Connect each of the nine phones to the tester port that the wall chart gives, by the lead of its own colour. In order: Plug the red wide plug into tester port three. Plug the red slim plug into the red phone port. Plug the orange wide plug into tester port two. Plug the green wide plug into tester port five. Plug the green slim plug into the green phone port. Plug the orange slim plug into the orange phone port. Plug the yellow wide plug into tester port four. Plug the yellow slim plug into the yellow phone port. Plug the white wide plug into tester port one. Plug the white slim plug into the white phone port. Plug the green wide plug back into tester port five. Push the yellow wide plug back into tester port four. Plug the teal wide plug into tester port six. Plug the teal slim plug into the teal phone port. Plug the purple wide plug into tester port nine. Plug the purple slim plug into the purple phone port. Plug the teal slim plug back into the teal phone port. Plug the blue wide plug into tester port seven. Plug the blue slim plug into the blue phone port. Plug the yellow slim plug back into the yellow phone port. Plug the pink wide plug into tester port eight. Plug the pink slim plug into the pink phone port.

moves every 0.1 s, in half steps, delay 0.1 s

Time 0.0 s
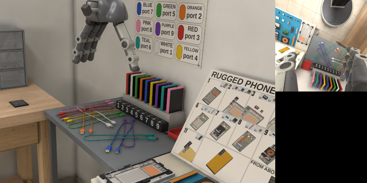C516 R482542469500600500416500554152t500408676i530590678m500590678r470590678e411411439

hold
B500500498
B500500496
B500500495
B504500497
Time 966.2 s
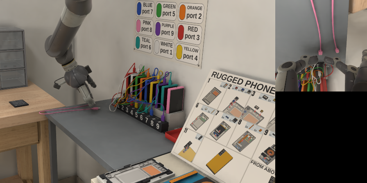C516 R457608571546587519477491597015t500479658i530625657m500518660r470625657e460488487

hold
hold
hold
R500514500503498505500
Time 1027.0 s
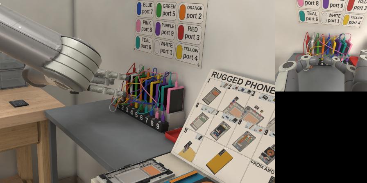C516 R477575543579521557559497419010t500482658i530622659m500516660r470619662e469536419

Rt500441519m500559518
Rt500438507m500555507r500502498
Rt500459499m500534499
Rt500480496m500519496
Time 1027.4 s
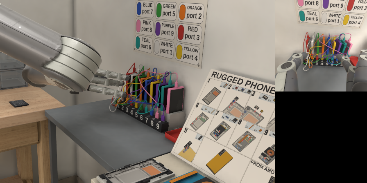C516 R477575543579521557559497419118t500430681i530622659m500572682r470624658e469536419

Rt500491497
Rt500494498i500503497
R501498498t500502499m500494500
R506492500497500503500t500510499m500488500
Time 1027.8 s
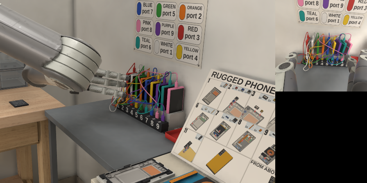C516 R477575542579521557559497419152t500409677i530622659m500590678r470624657e469536419

R510486501496500505500t500511500m500489500
R511486499496500505500t500510499i500503497m500490499
R510486501496500505500t500508499m500489499
R511486502495500506500t500507500m500489500
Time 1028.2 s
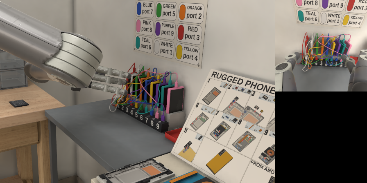C516 R479573542579524557559497419133t500420676i530622660m500576678r470624657e470533418

R513486500495500506500t500506500m500488500
R511486499496500505500t500507500m500487500
R511484499496500505500t500508500m500488500
R513484500496500505500t500508499m500488500
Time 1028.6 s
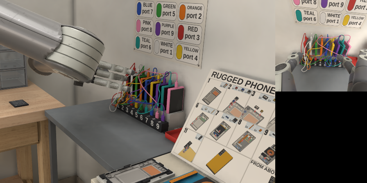C516 R482570542578529556559497419109t500428676i530621660m500561678r470624657e471529417

R513486500496500505500t500509499m500488500
R511486499495500506500t500509500m500488500
R511486499495500506500t500509500m500488500
R513486500496502505500t500510500m500488500
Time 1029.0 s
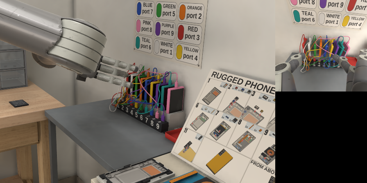C516 R484567542576534555559496420085t500438676i530621660m500547678r470624657e472524417

R513486500496502505500t500510500m500488500
R511486502496500505500t500510500m500488500
R513488500495500506500t500512500m500488500
R514490502495500506500t500512500m500488500
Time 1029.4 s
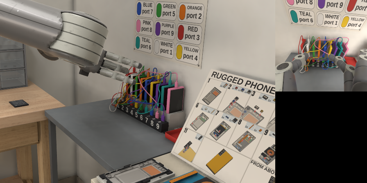C516 R487564543575539553559496419060t500448676i530621660m500532678r470624657e473521416

R516492503496500505500t500512500m500488500
R516492503496500505500t500512500m500495500
R516494503496500505500t500512500m500495500
R517496504496500505500t500512500
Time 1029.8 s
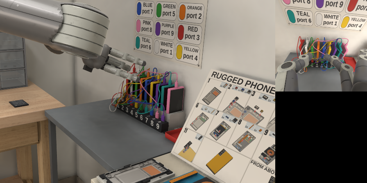C516 R490562543574543552559496419034t500462676i530621660m500519678r470624657e474516416

R517498504496500505500t500512500
R517498504496500505500t500512500
R517500504498500506500t500504499i500503497m500493498r500499501
R517498504496500505500t500501500i500504497m500499500r500500499
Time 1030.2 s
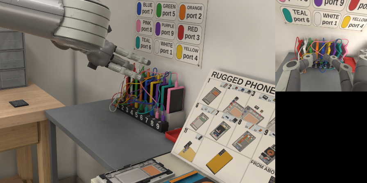C516 R494562544572548550559495419018t500475676i530621660m500517678r470624657e475513417

R517498504496500505500t500503499m500498499r500500499
R516500506496500505500t500510497i500501499m500490495r500496503
R516500506497500503500t500504500i500502498m500502500r500501499
R516500506497500503500t500502499i500499501m500497499r500500501
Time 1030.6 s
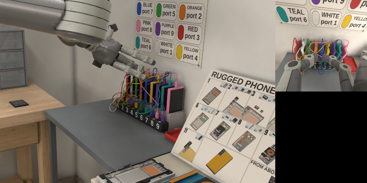C516 R498562545571551549559495419008t500480675i530623658m500512676r470623657e475509418

R516500506496500505500t500499501i500501499m500508503r500502499
R518500507t500499501i500501499m500505502r500501499e500498506
R519504508
R519506508r500502498
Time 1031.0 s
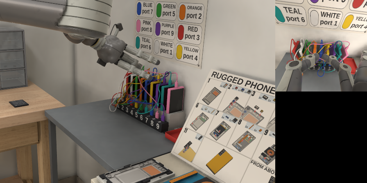C516 R502562546569554548559495419009t500482675i530624658m500515677r470624658e476508419

R516506509r500505496
R516506509
R518506510r500502498
R519506511
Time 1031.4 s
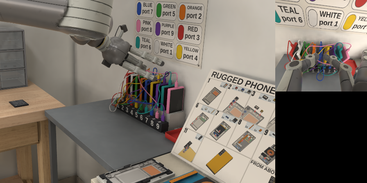C516 R506563548569554548559495419011t500481676i530625657m500516678r470625657e476508420

R518506510
R518506510
R515504507e499510507
R509502505e499510504
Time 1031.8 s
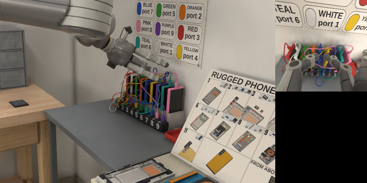C516 R510565551569554548559495420011t500481676i530625657m500516678r470624657e476508422

Re500502500
hold
hold
hold
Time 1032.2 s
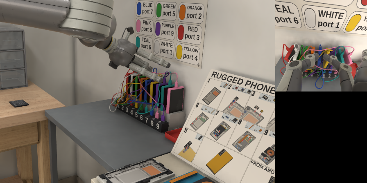C516 R511565552569554548559495420011t500481676i530625657m500516678r470624657e476509423

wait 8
R512500510m500499500
R524500521t500504499i500498502m500494498r500498502
R526500525t500502500i500499500m500499500r500500499
R523500522t500504499i500498502m500494498r500498501
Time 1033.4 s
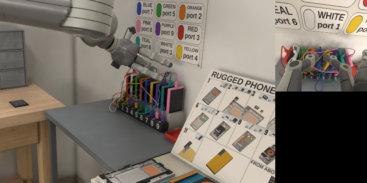C516 R514565554569554548559495419009t500482676i530625657m500515678r470624657e476508425

R521500515t500499501i500501499m500502501r500501499
R518504513t500499501e500506513
R512510508e499510507
R503514503e499510504
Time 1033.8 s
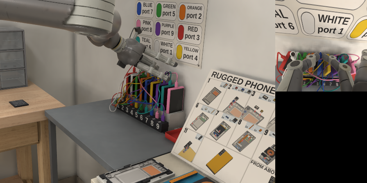C516 R519566558569554547559495419007t500483676i530624658m500513677r470624657e477508429

Re499510502
hold
R500500500
hold
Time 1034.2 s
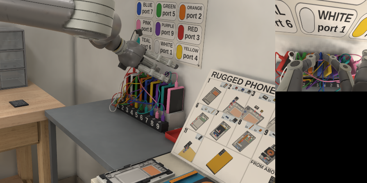C516 R519568558569554548559495420008t500483676i530624657m500515678r470624657e477509429

Rt500501500
R497500500t500506498i500498502m500492497r500498502
R496500502t500512495i500493506m500483493r500493506
Rt500515493m500479490r500493506
R499500502t500510496i500492506m500486494r500492506
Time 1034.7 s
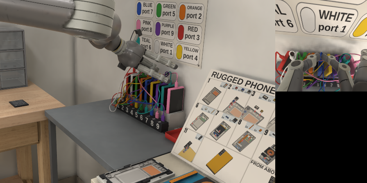C516 R519568558569554548559495420000t500486675i530621660m500509676r470621660e477509429

R500502500t500507497i500492506m500491496r500492506
R500504500i500492506m500490496r500492506
R500508500i500492505r500492505
R500510500t500507498i500492505m500491497r500492505
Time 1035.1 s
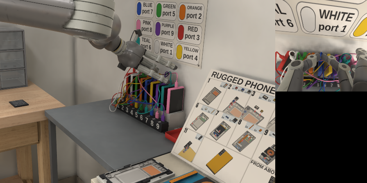C516 R519568559569554548559495420000t500486675i530611668m500509676r470611668e476510429

R498510499t500508497i500492505m500490496r500492505
R500512497i500492505r500492505
R501516498t500507497i500493504m500490496r500493504
R500518500m500491497r500496502
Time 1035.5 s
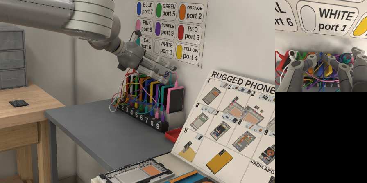C516 R519568558570553548559495420000t500487675i530602674m500509676r470602674e476510429

R500518500
R500518500t500506498i500498501m500492497r500499500
R500518500r500498500
Rr500498501
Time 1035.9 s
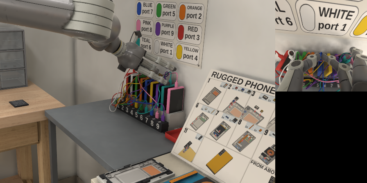C516 R519569558570553548559495420000t500487675i530598675m500510676r470598675e476510429

Ri500499500r500497501
Rm500491497
Rt500507498i500499500
R499518502i500498501
R499520502
hold
R500522500t500506498m500492497
Rt500505498
Rm500493498
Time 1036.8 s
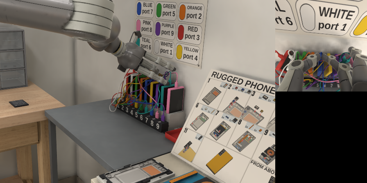C516 R519569558570553548559495420000t500487675i530595677m500510676r470596676e476510429

hold
hold
R500514500t500504498i500503498m500494498r500502499
R500508500t500501500i500514492m500498500r500513493
R502508501t500497500i500517491m500503501r500522487
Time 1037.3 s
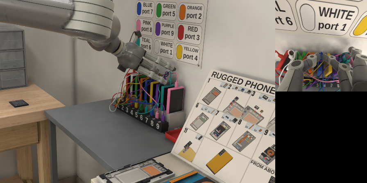C516 R519569558570553548559495420000t500487675i530596676m500510676r470596675e476510429

R500506500t500496501i500521487m500505502r500520487
R494498495t500496501i500517488m500505502r500515489
R486488488499500502500t500496501i500511491m500505502r500510492
R477484483496500502500t500498500i500507494m500503501e501490490
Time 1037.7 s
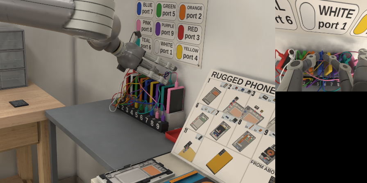C516 R518569557569554548559495420008t500483676i530620661m500515678r470619661e476510429

R468484485493500502500m500501500r500504497e501488496
R464486498493502502500i500503497m500499500e502490507
R465490513
R466496521
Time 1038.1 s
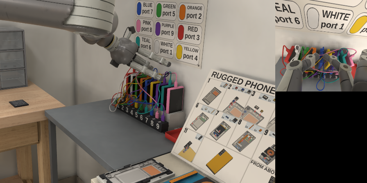C516 R511565555569557545559493419011t500482676i530624658m500516679r470625656e477507428

R472496521i500503497
R484496513
hold
hold
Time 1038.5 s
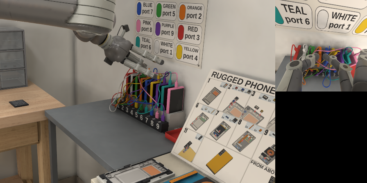C516 R506565559569557545559492419010t500482676i530622659m500515679r470625657e477507433

hold
R511502509i500502498m500498499
R524502518t500501500i500504497m500499499
R526502522e500504513
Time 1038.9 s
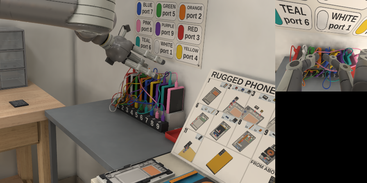C516 R508565560569557545559492419009t500482676i530622660m500515678r470625657e477507433

R524502518i500502498
R520502514
R515504513
R509510508
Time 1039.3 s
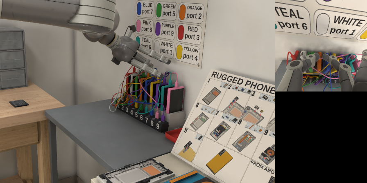C516 R513565564569557544559492419008t500483676i530625657m500514678r470625657e477507437

R504512501
R501508498
hold
hold
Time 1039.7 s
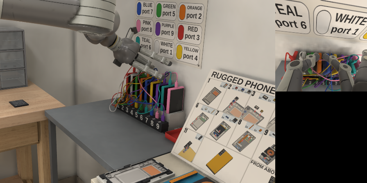C516 R514567565569557545559492419008t500483676i530625657m500514678r470625657e477507438

hold
R499502502t500501500m500498500r500499501
R497502503t500507498i500496504m500489496r500496503
Rt500502499i500499500m500497499r500499501
Rt500508497i500496503m500488495r500496503
R500502500t500500501i500502498m500501501r500502498
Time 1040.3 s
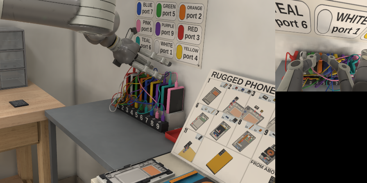C516 R514567565569557545559492419000t500486675i530622659m500509676r470622659e477508438

R500506500t500503499i500499502m500496499r500497502
R500508500t500507497i500494505m500490496r500492506
R501508498t500506498m500491497r500492506
R501510498t500502500i500492506m500498500r500492506
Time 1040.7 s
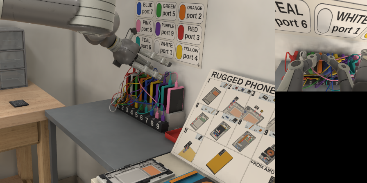C516 R514568565569557545559492419000t500487675i530621660m500508676r470620661e477508438

R500514500i500492506r500492505
R500516500i500492505m500499500r500492505
R500518500t500501500i500494504m500499500r500494504
R500520500i500498501m500500501r500500501
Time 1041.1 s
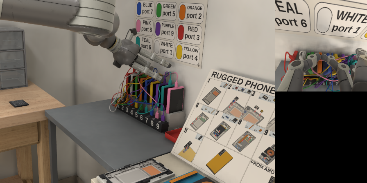C516 R514568565569556545559492419000t500487675i530611668m500508676r470609668e477508438

R500518500i500503498r500504498e498514499
R500516500t500500501i500506496m500499500r500506496
Ri500507495r500507495
Ri500507495m500499499r500507495
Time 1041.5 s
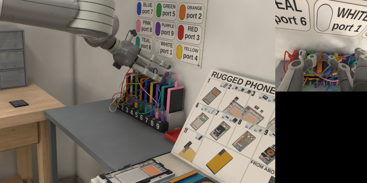C516 R514569565569556545559493419001t500487675i530611667m500511678r470611668e476510438

Ri500506496m500499500r500506496
Rt500499500i500505497r500504497
R500516500i500503498r500503498
Ri500502498r500502498
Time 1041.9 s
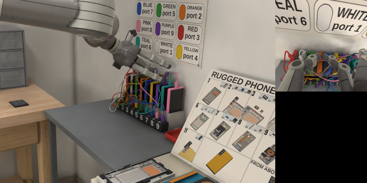C516 R514569565569556545559493419001t500487675i530620662m500512678r470619662e476510438

R502518501i500502498r500502498
hold
R500518500i500504497
Rr500501499
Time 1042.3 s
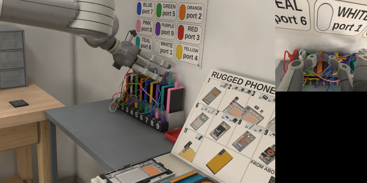C516 R514570565569556545559493419002t500487675i530619662m500512678r470621660e476510438

hold
hold
R502512501
R500506500t500498501i500501499m500501500r500501499
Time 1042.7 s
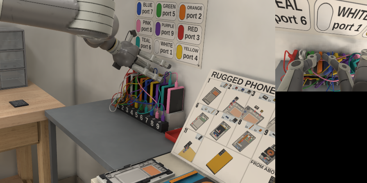C516 R514570565569556545559493419002t500487675i530623659m500512678r470622659e476510438

Rt500496501i500502498m500503500r500503498
R501506498m500503500
R494500495t500495501m500503500
R485492490
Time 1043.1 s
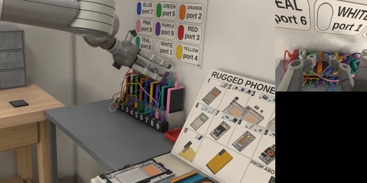C516 R514570565569557545559493419006t500485675i530624657m500514678r470625657e476510438

R477486483t500496501m500501500
R470484482
R466486497t500499500e500504497
R465488513t500501500
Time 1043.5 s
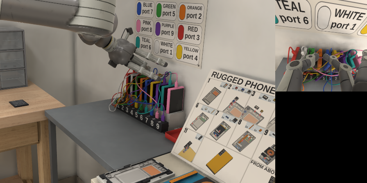C516 R509567562569557545559493419011t500481676i530625657m500516678r470625657e477508435

R469492521
R475492520
R485494511
hold
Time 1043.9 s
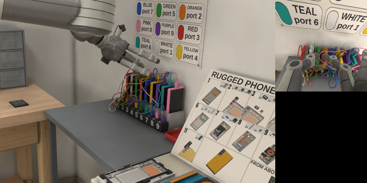C516 R502565565569557545559492419011t500482676i530625657m500516678r470625657e476508439

R500500500
hold
R502502501t500501499m500499499
R511504509t500501500m500499500
R520506517
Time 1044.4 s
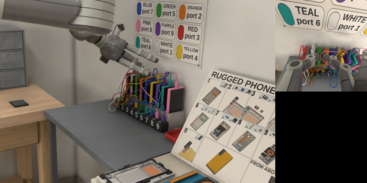C516 R502565566569557545559492419010t500482676i530625657m500516678r470625657e476508440

R521506521
R521504518e498506511
R518502516e498510509
R516502512e499502507
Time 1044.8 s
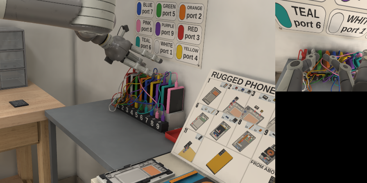C516 R506566570569557544559492419009t500483676i530625657m500515678r470625657e476508443

R512506508
R506508505
R503506503
R502502501
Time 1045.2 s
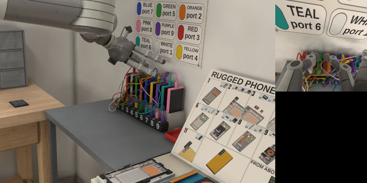C516 R509567572569557545559492419008t500483676i530625657m500515678r470625657e476509445

hold
hold
R500500503t500502499m500497499
R499500504t500507497i500496504m500490496r500498502
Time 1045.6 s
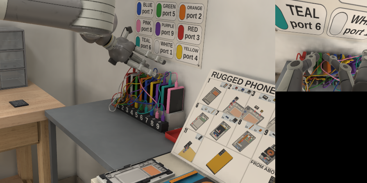C516 R509567572569557545559492419008t500483676i530625657m500515678r470625657e476509445

Rt500503499i500499500m500496499r500499500
R500500500t500506498i500496504m500491497r500497502
R501502498t500510496i500494505m500486493r500494505
R501506498i500493506r500493505
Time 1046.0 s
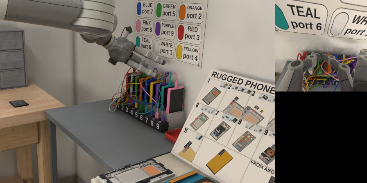C516 R509567572569557545559492419000t500487675i530620661m500509676r470619662e476509446

R501508498t500509497i500492506m500488495r500494504
R500510500t500506498i500492506m500491497r500496503
R500512500t500502499m500497499r500501499
R498514499i500498501r500505496
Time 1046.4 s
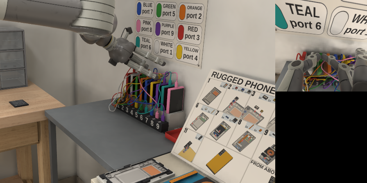C516 R509568572569557545559492419000t500487675i530611668m500510676r470607671e476509445

R500516497i500502498m500496499r500506496
R501518498t500504499i500502499m500495498
R500520500i500497501m500494498r500505496
R499522502t500505499m500493498
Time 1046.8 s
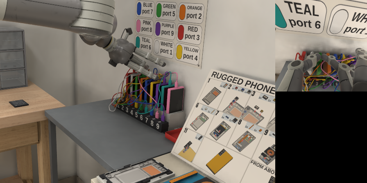C516 R509569572569556545559492419000t500487674i530612667m500510676r470611668e476510445

R499522502t500506498m500491497r500501499
Ri500493504m500490496r500502498
Rt500506498i500492504m500489496r500502498
Ri500492504m500490496r500502499
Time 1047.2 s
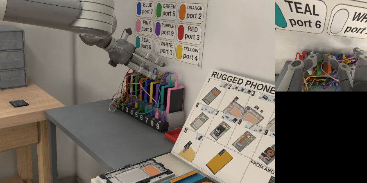C516 R509569572570556545559492419000t500488674i530604671m500510676r470607671e476510445

R500520500i500494503r500505496
R500514500t500503499i500504498m500494498r500505496
R500508500t500498500i500518490m500500501r500513490
R500508500t500495502i500518489m500505502r500513491e500504497
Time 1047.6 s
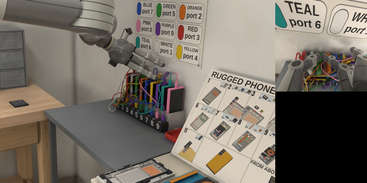C516 R509569572569556545559492419000t500488674i530601673m500510676r470606672e476510445

R500508500t500495502i500518488m500506502r500520484e500508494
R495498496t500495501i500512490m500505501r500513489
R488490490t500496501m500504501r500506494
R477486483t500496501r500502498
